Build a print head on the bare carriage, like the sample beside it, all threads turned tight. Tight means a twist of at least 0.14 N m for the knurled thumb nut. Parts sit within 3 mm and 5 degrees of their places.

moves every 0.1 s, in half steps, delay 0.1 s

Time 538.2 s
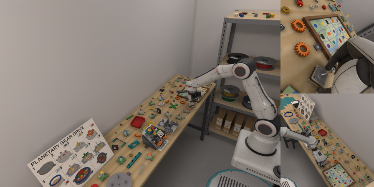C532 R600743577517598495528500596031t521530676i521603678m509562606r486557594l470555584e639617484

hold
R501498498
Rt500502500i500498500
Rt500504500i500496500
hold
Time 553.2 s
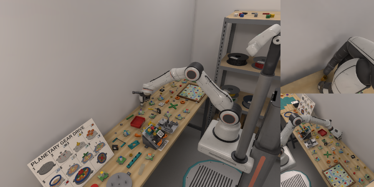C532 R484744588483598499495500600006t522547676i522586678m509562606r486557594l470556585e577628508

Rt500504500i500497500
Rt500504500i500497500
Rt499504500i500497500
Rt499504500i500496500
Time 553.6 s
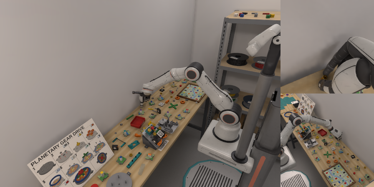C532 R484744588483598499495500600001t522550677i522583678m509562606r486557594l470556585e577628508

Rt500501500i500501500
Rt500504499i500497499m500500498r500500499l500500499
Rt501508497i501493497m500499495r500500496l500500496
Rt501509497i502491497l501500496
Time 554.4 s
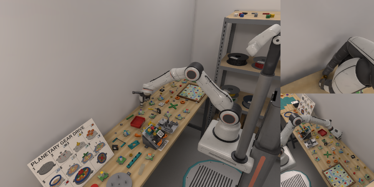C532 R484744588483598499495500600000t522552676i523581678m509561598r486557587l470557578e577628508

R503484499m500500496r500501496l500501497
R502476501
R500472500m500500496r499501496l500501497
R502472501
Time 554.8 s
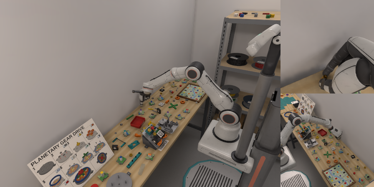C532 R484740589482598499495500600000t522553676i523581678m509562594r486558583l470558575e578627508

R503474499m500501496r499501497l500501498
R503484499
Rm500502498r500502498l500501499
hold
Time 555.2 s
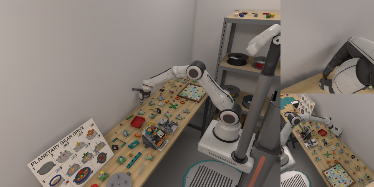C532 R484737588483598499495500600000t522553676i523581678m509563590r486559580l469559573e579626507

hold
R510486491500486500500
R521474478500470500500
R535464464500460500500
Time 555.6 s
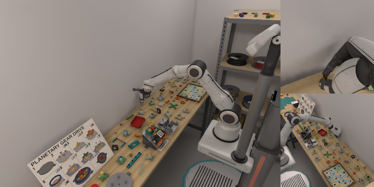C532 R486734586483599498484500599000t522553676i523582678m509564589r486560579l469560572e583622506

R544460450499454502500
R543460448499456502500
R538470455497464501500
R531480458498468499500
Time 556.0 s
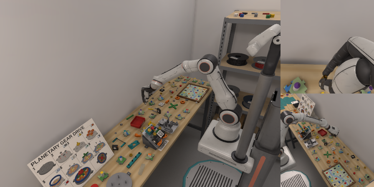C532 R495727576484599493455499589000t522553676i523582678m509564589r486560579l469560572e596612500

R529484462498472499500
R529482462497472501500
R530484460497472501500
R528486459498472499500
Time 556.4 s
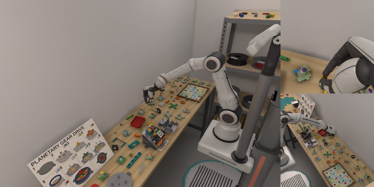C532 R501724567486599490437499578000t522553676i523582678m509564589r486560579l469560572e604608496

R527488457498472499500
R529488456497470501500
R533488451496468500500
R536488443496464500500
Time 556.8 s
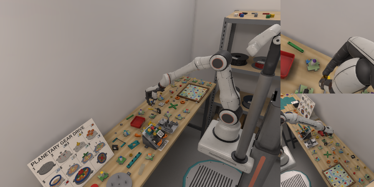C532 R508722558489599488421499562000t522553676i523582678m509564589r486560579l469560572e610605492

R537488435497460501500
R539488429497454501500
R544488418497446501500
R546490406497438501500
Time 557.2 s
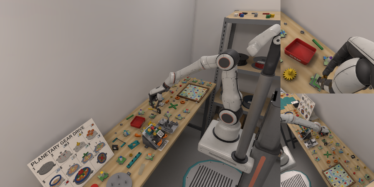C532 R517720542494599485405499531000t522553676i523582678m509564589r486560579l469560572e618603486

R540494406496436500500
R533502412496436499500
R520518435496446499500
R511530459494460498500
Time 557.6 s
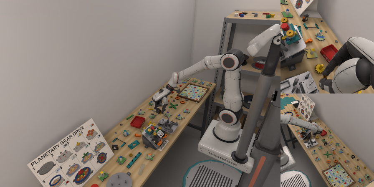C532 R524721524501599485401499487000t522553676i523582678m509564589r486560579l469560572e619602484

R504522482494478498500
R502506494
hold
hold
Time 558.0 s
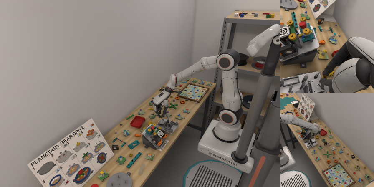C532 R524724522503599483403499477000t522553676i523582678m509564589r486560579l469560572e616603487

hold
hold
hold
R501500498
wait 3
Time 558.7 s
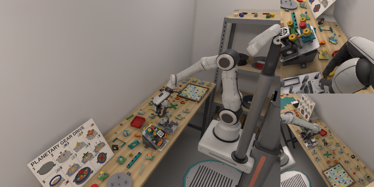C532 R524724521503599483403499477000t522553676i523582678m509564589r486560579l469560572e616603487

R502504501t502508498i502491497r500501500
R503510503
R503508503
hold
Rt501507498i500493497
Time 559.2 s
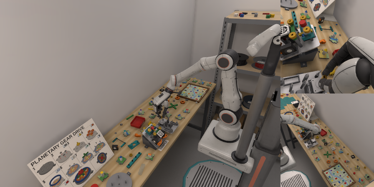C532 R524725522503598483403499477000t522552676i523581678m509564589r486561580l469560572e615604488

Rt501504499i500496499l501499500
Ri500497499m500499502r500499502l501499502
Rt500503499m500499504r500499503l501498503
R501500503r500499503
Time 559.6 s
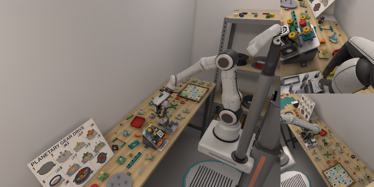C532 R524725522503599483403499477000t522552676i523582678m509563590r486560581l469559573e615604488

R501502503m500499503l501499502
R500504500499500502500
R501506498
R503510499
